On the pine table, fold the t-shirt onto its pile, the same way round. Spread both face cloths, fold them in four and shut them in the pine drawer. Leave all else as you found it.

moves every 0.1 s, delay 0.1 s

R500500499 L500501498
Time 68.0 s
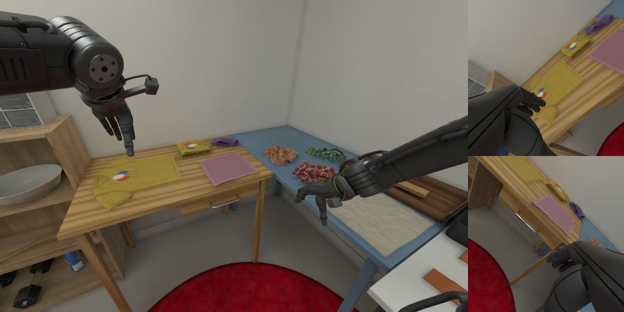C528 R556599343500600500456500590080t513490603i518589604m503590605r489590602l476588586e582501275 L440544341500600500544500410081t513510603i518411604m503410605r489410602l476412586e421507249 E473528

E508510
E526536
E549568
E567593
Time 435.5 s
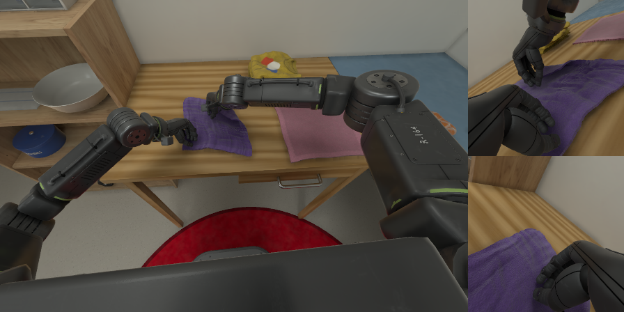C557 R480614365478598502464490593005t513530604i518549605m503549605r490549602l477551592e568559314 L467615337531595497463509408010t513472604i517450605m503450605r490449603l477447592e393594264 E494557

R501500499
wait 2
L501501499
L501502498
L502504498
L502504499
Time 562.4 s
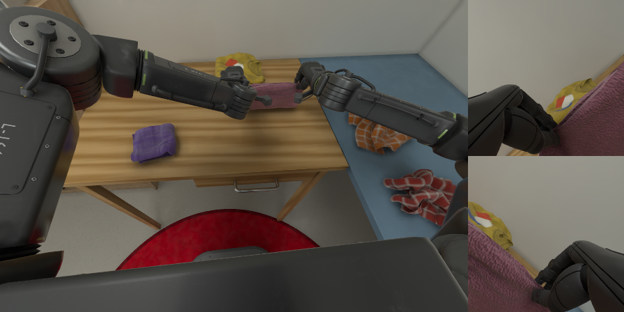C557 R552589381495585553492447584001t514528604i519542606m503541607r490538602l477575592e613562286 L501589376496585553507553416002t513471605i518457606m505456607r489462602l477460592e441532307 E494557

R501509485 L500509485504502501500
R501509485503498500500 L500509486503503501500
R501509486503499500500 L500509487503503501500
R500510487502499500500 L499509488502502500500
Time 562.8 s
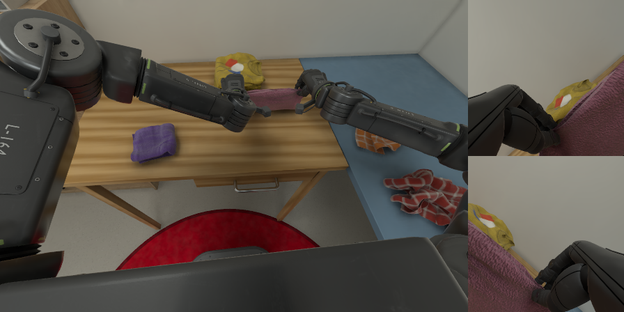C557 R553592376493582557491442581001t514528604i519543606m503541607r490538602l477575592e615563283 L502592371497582558504558418002t513471605i518457606m505456607r489462602l477460592e441532308 E494557

R500510488502499500500 L500510488502502500500
R500510487 L500510488502502500500
R501510488502498500500 L500510488502503500500
R501510488 L500510488501503500500
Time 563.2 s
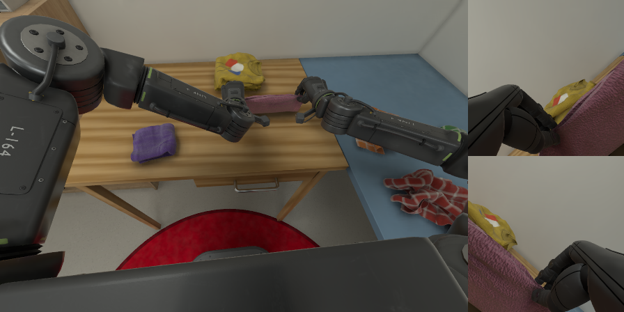C557 R553595372492580559490440580001t514528604i519543606m503541607r490538602l477575592e617564280 L502595368498580560502560420002t513471605i518457606m505456607r489462602l477460592e441534308 E494557

R501510488501498500500e503498494 L499510488501503500500
R500510488501498500500e504496494 L500511488501503500500
R500510488 L500511489501503500500
R500510489501499500500 L500511489501503500500
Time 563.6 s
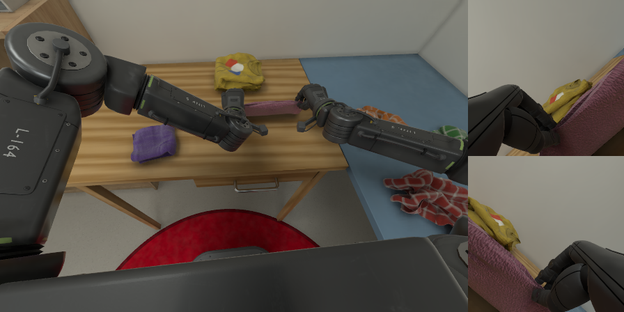C557 R553598369491579560489439579001t514528604i519543606m503541607r490538602l477575592e618564278 L502598364500579561500561421002t514471605i518457606m505456607r489462602l477460592e440536308 E494557

R501511489501499500500 L500510489501503500500
R501511489501499500500 L500510489502503499500e501500500
R501511489502498500500 L500511489e509495500
R501510489 L500511488501502500500e516487499
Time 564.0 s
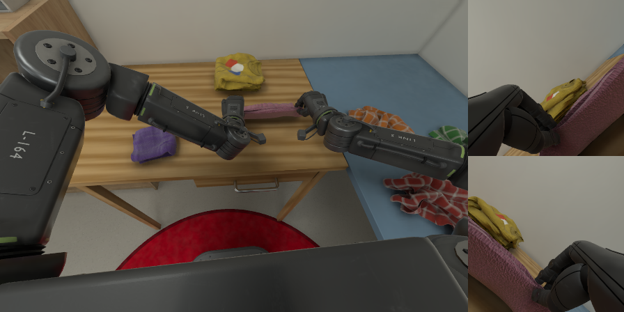C557 R553601366490579561488439578001t514528604i519543606m503541607r490538602l477575592e619564276 L503601361502579561497562421002t514471605i518457606m505456607r489462602l477460592e440538308 E494557

R501510489 L500511489501502500500e522482498
R500510489501499500500 L500510489501502500500e527480497
R500511489501499500500 L500510489501502500500e529480496
R500511489 L499510489501502500500e529484496
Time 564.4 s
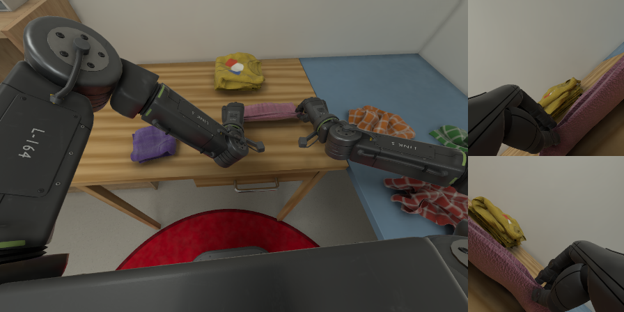C557 R554604362489578562487437577001t514528604i519543606m503541607r490538602l477575592e620564273 L503604357504578563495563422002t514471605i518457606m505456607r489462602l477460592e446533308 E494557

R500511489501499500500 L499511489501502500500e530486495
R500511489502499500500 L499510490e530488494
R500510490 L500510491501501501500e527490494
R501509491 L500508493e520493495
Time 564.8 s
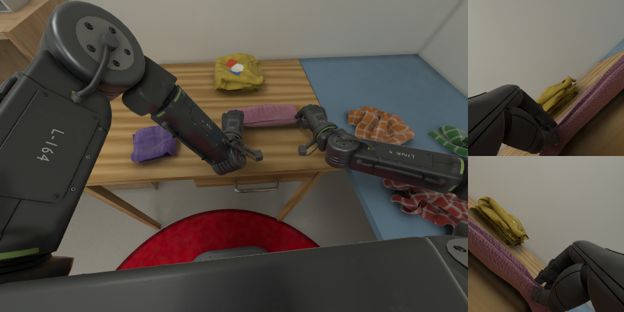C557 R554608359488577563486436576001t514528604i519543606m503541607r490538602l477575592e620565272 L503608354506577563494564423002t514471605i518456606m505456607r489462602l477460592e456529307 E494557

R500507493 L500506494500501501500e512497497
R500505495500499500500 L500504496e504499499
Le502498499
R500502498
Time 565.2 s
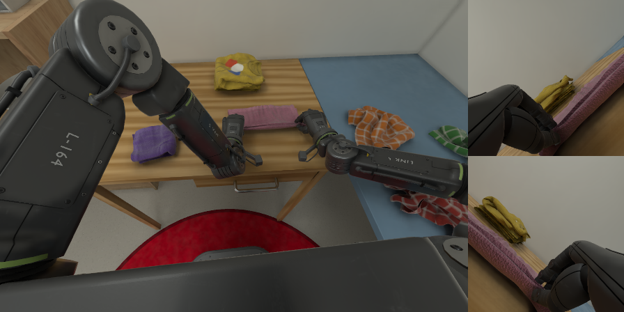C557 R554610357488576563486436575001t514528604i519543606m503541607r490538602l477575592e621566271 L504610352506577564492564424002t514471605i518456606m505456607r489462602l477460592e461528306 E494557

L499501499
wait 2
R499500499
Lt502473488i497518492
Rt500515494i498491496m501498497r499504500l500498500 Lt501481493i498510496m499504497r499494501l499496501
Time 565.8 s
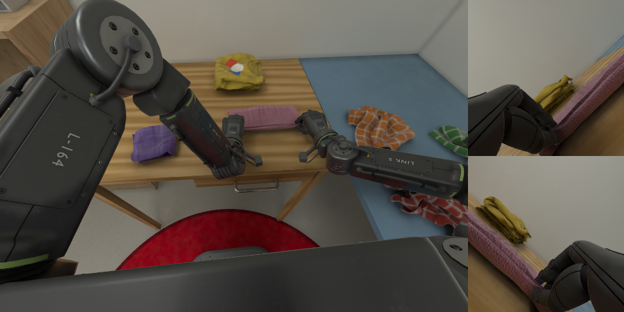C557 R554611357488577563485436575001t514528604i519543606m503541607r490538602l477575592e621566271 L504610352506577564492564423002t514471605i518456606m505456607r489462602l477460592e461528306 E494557

Rt499501499i499507500m500511500r498517502l500494501 Lt499499498i499494500m498492499r499486501l498486501
Rt499490500i499517500m500518499r498520500l501491500 Lt499510499i500484500m499487499r500479501l499478500
Rt498487501i498517500m500518499r499517500l501491499 Lt500512499i500481500m500483499r500485500
Rt499487501i498515499m501513499r500510499l501495498 Lt500513499i500482498r501493499l501489499
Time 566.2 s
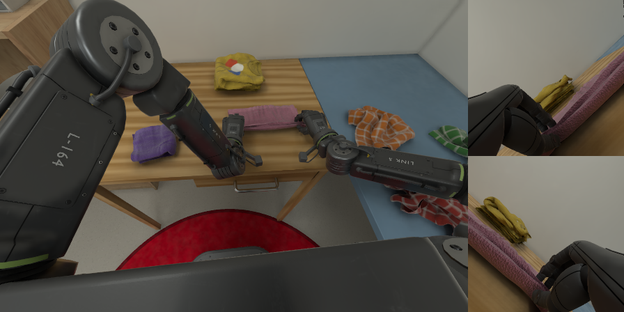C557 R554611357488577563485436575010t513528604i519550606m503550606r488551604l476568594e621566271 L504610352506577564492564423009t513473605i517452607m503450606r488450603l475449593e461528306 E494557

Rt500494500i499506499m501506499r501505499l500499499 Lt500506500i500491498m500494499r501494499l501495499
Rt500499500i500501499r501504500 Li500498499
Rr501502500 Li500502500
Rm500499500 Lt500499500r500499500
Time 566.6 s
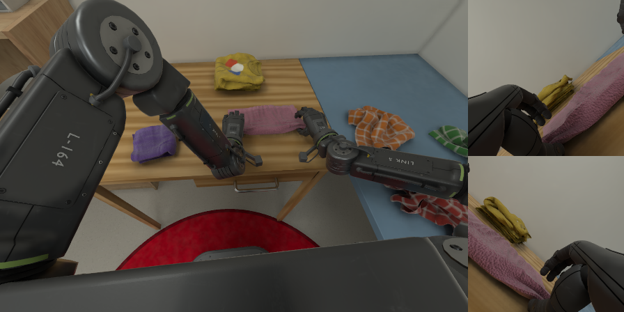C557 R554611357487577563485436575033t513516604i518562605m504562605r489561602l477563592e621566271 L504610352506577564492564423034t513484604i518437605m503438605r490438602l476437592e461528306 E494557

hold
R499499499 L499500499
L499499499
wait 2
R500500499
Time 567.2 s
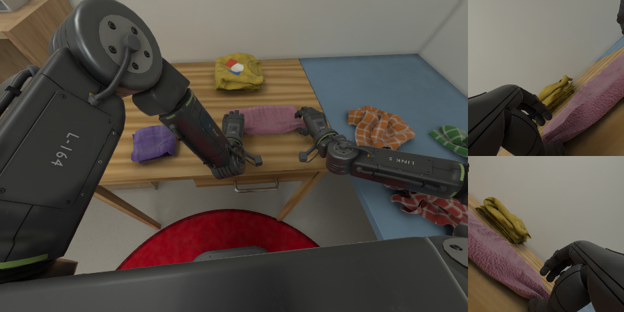C557 R554610357488577563485436575032t513517605i518562605m504561605r489562602l477564592e621565271 L504610352506577564492564423032t513483604i518438605m503438605r490438602l477437592e461528306 E494557

hold
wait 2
R500498495t500497500i500503500m500503500r500503500l500503500 L498499496500502499500t500503500i500497500m500497500r500497500l500496500
R500496491500499500500t500492500i500508500m500509500r500509500l500508500 L497497492500504499500t500509500i500491500m500491500r500491500l500491500
R500493486499498500500t500486500i500514500m500514500r500513500l500513499 L495494488500507499500t500514500i500486500m500486500r500487500l500486499e486490500
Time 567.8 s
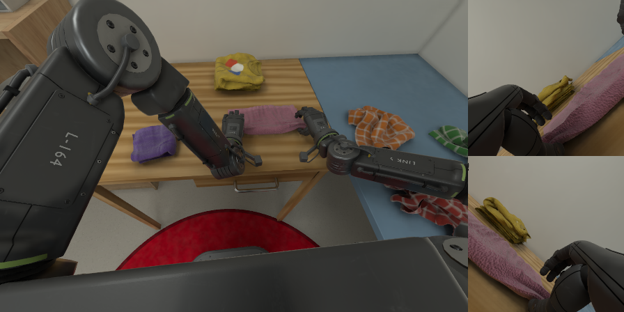C557 R554610356487577563485436575035t513516605i518563605m504563605r489563602l477565592e621565270 L503610352507577563491564423035t513484604i518437605m503437605r490437602l476435592e461528306 E494557

R500491483498497500500t500486500i500513500m500514500r500514500l500513498 L494492485499510500500t500514500i500486500m500487500r500486500l500488498e478488500
R501488484496495499500 L492489485497513501500e466486500
R502486487495493499500 L490486486496515501500i500496500e457483498
R504483492493489498500 L489483489495517502500e451480495
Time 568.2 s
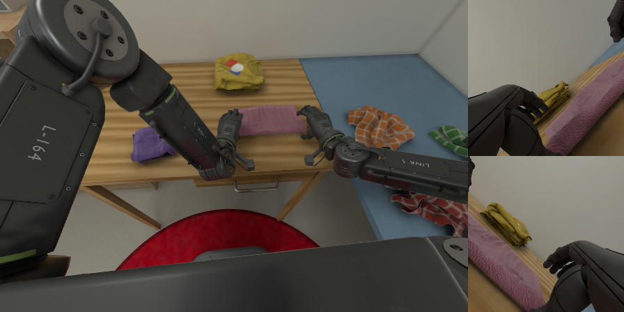C557 R555607351485578560482438576063t512501605i518577605m504577605r489578603l477579590e623562267 L502607348514578561483562424064t513499604i518422605m503423605r490422603l476421590e455525306 E494557

R506483496492487497500 L488482490493517502500e448479491
R508482498492484497500 L488482492492517503500e448479488
R508482499492483497500 L489482494491516503500e449481485
R507483499492482496500 L491484496492516504500e456483484
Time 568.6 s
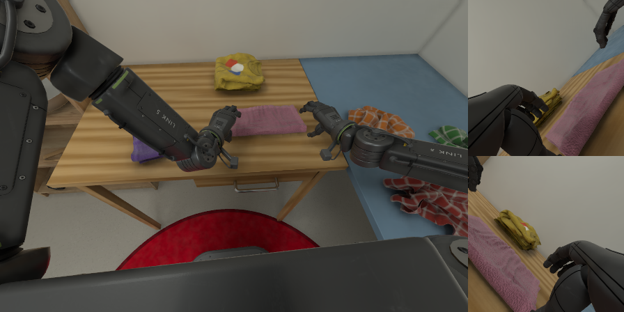C557 R557602350481583552471445578065t512500605i518578605m504578605r489579602l477579590e626554262 L499602345521582553469557424065t513500604i518422605m503422605r490421602l476421590e439519304 E494557

R505484500493482496500 L494485497493516504500e469480484
R502485502494483497500 L497488499494516504500e481479485
R500487504495483497500 L499489501494515504500e487482487
R499489507495484497500 L501490502494515504500e489486489
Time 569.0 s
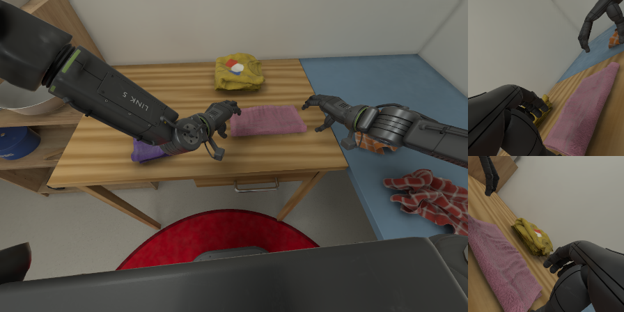C557 R559597350476589540453454575065t512500605i518578605m504578605r489579602l477579590e627550260 L497597343526587541452548427065t513500604i518422605m503422605r490421602l476421590e428513299 E494557

R497490509495483496500 L503490503494515504500
R496490510495482496500 L504490504495515505500
R495490511495481496500 L505491504495515505500
R495490513496481496500 L507492504495514505500
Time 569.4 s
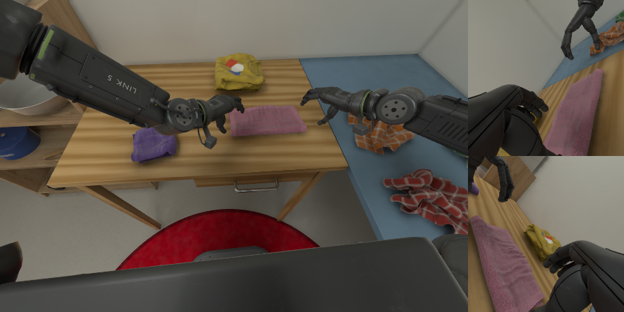C557 R559593353473592528436461566065t512500605i518578605m504578605r489579602l477579590e626551264 L499593344527592529436540434065t513500604i518422605m503422605r490421602l476421590e424510296 E494557

R495491514496482495500 L507492505496514505500
R495493515496482495500 L508493505496514505500
R495494516497482495500 L508494505496514505500
R495495516497482495500 L507496505496514505500
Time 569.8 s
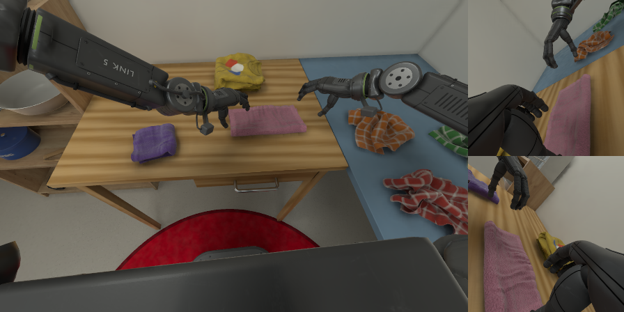C557 R557591358473595518421468553065t512500605i518578605m504578605r489579602l477579590e622553272 L501591346526595520424533444065t513500604i518422605m503422605r490421602l476421590e423510295 E494557

R495496516497483495500 L507497506497514505500
R495497515498483494500 L507498505498514505500
R494499514498483494500 L508499505498514505500
R492500514499483494500 L508500505498514505500
